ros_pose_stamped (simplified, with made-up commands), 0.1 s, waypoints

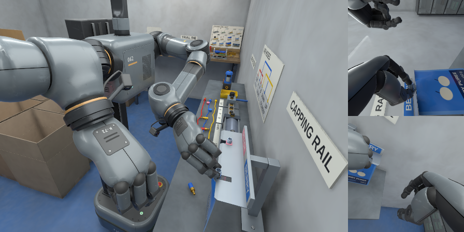R 434 -494 1091, -1 -1 -100, 95 -31 -1, 13, tips 17 26 123, 25 67 125, 6 44 75, -13 40 67. L 544 -347 1062, 83 5 -56, -26 92 -30, 1, tips 17 -34 123, 24 -58 125, 6 -45 66, -13 -41 59. Base. Camera 564 -643 1358, -33 79 -51, 91 41 3
right_pose: {position: {x: 0.4344, y: -0.4944, z: 1.0910}, orientation: {x: -0.809, y: -0.587, z: 0.005, w: 0.000}}
right_gripper: {position: 0.0128}
right_thumb: {thumb_x: 0.0168, thumb_y: 0.0259, thumb_z: 0.1235}
right_index: {index_x: 0.0253, index_y: 0.0665, index_z: 0.1250}
right_middle: {middle_x: 0.0056, middle_y: 0.0439, middle_z: 0.0748}
right_ring: {ring_x: -0.0131, ring_y: 0.0402, ring_z: 0.0667}
left_pose: {position: {x: 0.5441, y: -0.3472, z: 1.0620}, orientation: {x: -0.190, y: 0.862, z: -0.073, w: 0.464}}
left_gripper: {position: 0.0008}
left_thumb: {thumb_x: 0.0175, thumb_y: -0.0340, thumb_z: 0.1233}
left_index: {index_x: 0.0245, index_y: -0.0580, index_z: 0.1250}
left_middle: {middle_x: 0.0056, middle_y: -0.0445, middle_z: 0.0663}
left_ring: {ring_x: -0.0134, ring_y: -0.0414, ring_z: 0.0591}
base: {forward: 0.0000, left: 0.0000, turn_left: 0.000}

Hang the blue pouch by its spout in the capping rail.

right_pose: {position: {x: 0.4340, y: -0.4945, z: 1.0911}, orientation: {x: -0.809, y: -0.587, z: 0.005, w: 0.000}}
right_gripper: {position: 0.0130}
right_thumb: {thumb_x: 0.0171, thumb_y: 0.0257, thumb_z: 0.1234}
right_index: {index_x: 0.0256, index_y: 0.0672, index_z: 0.1251}
right_middle: {middle_x: 0.0056, middle_y: 0.0441, middle_z: 0.0743}
right_ring: {ring_x: -0.0132, ring_y: 0.0403, ring_z: 0.0662}
left_pose: {position: {x: 0.5481, y: -0.3460, z: 1.0606}, orientation: {x: -0.186, y: 0.863, z: -0.075, w: 0.464}}
left_gripper: {position: 0.0000}
left_thumb: {thumb_x: 0.0186, thumb_y: -0.0384, thumb_z: 0.1222}
left_index: {index_x: 0.0234, index_y: -0.0527, index_z: 0.1231}
left_middle: {middle_x: 0.0056, middle_y: -0.0445, middle_z: 0.0664}
left_ring: {ring_x: -0.0135, ring_y: -0.0419, ring_z: 0.0587}
